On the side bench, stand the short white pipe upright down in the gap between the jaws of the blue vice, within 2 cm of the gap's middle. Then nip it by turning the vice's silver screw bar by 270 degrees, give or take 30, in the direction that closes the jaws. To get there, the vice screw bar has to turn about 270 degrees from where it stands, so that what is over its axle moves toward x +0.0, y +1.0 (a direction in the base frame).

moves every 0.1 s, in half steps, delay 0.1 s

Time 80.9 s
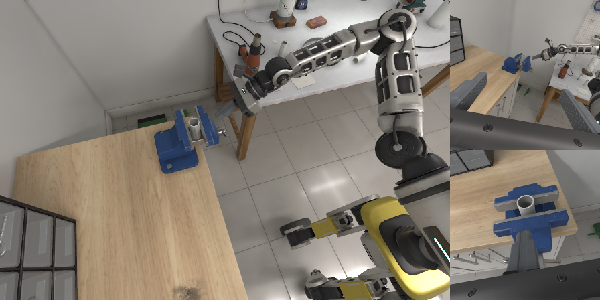C562 R499642357425561474467500594000e607587385 L569586225443521580582501558110e613635144

hold
R500502500
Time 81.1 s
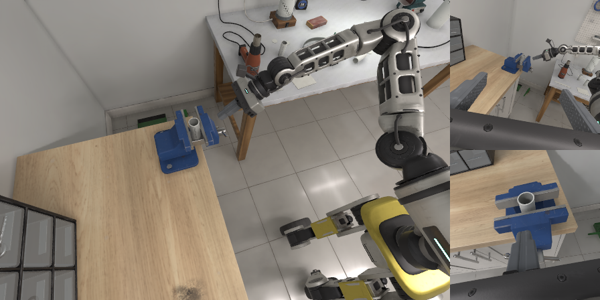C562 R500642357426561474467500594000e609587385 L569586225443521580582501558110e613635144

hold
R500504500
R500518500
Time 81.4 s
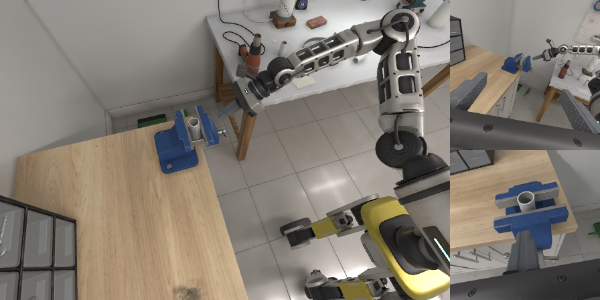C562 R500642357426562474467500594000e609587385 L569586225443521580582501558110e613635144

R503538497
R506554490500498500500
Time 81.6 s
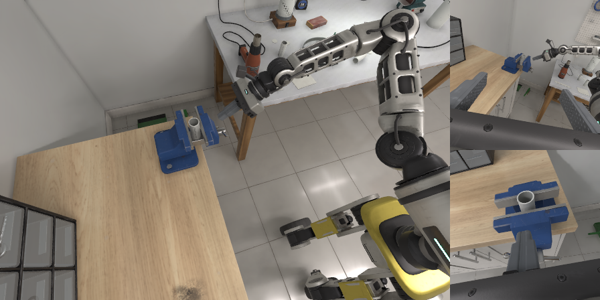C562 R500644357426561474467500594000e609587386 L569586225443521580581501558110e613635144

R508558482500496500500
R513550468500490500500
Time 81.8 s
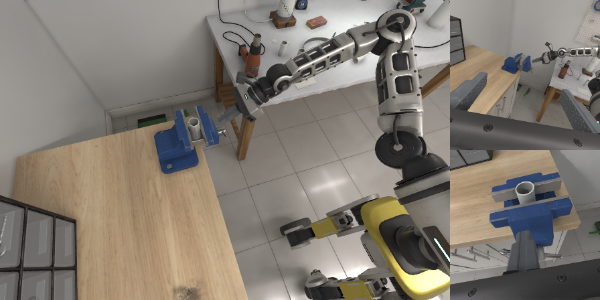C562 R501649356426561473466500594000e607588386 L569586225443521580581501558110e613635144

R515542457500486500500
R513548458500484500500
